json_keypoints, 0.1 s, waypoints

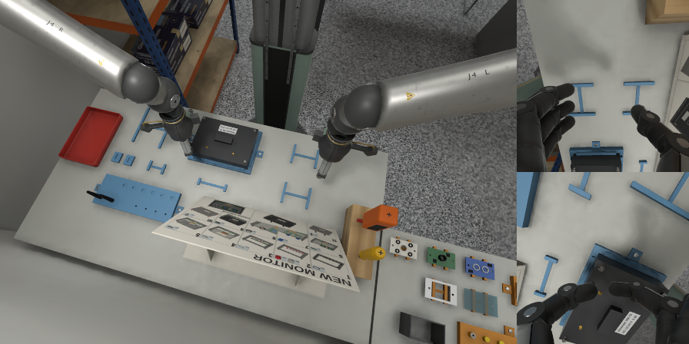R 360 -184 93, -1 -2 -100, -87 -50 1, 11, tips 0 -15 129, 23 102 129, 0 14 131, -23 101 131. L 331 222 130, -1 1 -100, 99 -11 -1, 69, tips 0 44 145, 23 -43 147, 0 -43 147, -23 -43 147. Base. Camera 644 128 789, -33 -11 -94, -27 96 -2
{"right": {"points": [361.1, -181.4, 213.0, 373.9, -175.9, 92.8, 346.8, -191.5, 93.3], "thumb": [0.0, -15.4, 128.9], "index": [23.0, 102.3, 129.1], "middle": [0.0, 13.6, 130.6], "ring": [-23.0, 100.9, 130.8]}, "left": {"points": [332.1, 221.2, 250.0, 375.2, 217.3, 129.6, 286.9, 226.8, 130.4], "thumb": [0.0, 44.0, 145.1], "index": [23.0, -42.5, 146.9], "middle": [0.0, -42.5, 146.9], "ring": [-23.0, -42.5, 146.9]}, "base": [0.0, 0.0, 0.000]}

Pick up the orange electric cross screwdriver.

{"right": {"points": [359.6, -179.0, 214.0, 372.8, -173.5, 93.8, 345.5, -189.1, 94.2], "thumb": [0.0, -16.0, 128.9], "index": [23.0, 102.3, 129.0], "middle": [0.0, 14.0, 130.5], "ring": [-23.0, 103.2, 128.5]}, "left": {"points": [330.2, 224.3, 249.8, 374.1, 219.8, 129.7, 285.4, 229.2, 130.0], "thumb": [0.0, 44.5, 145.1]}, "base": [-24.9, 60.4, 0.002]}
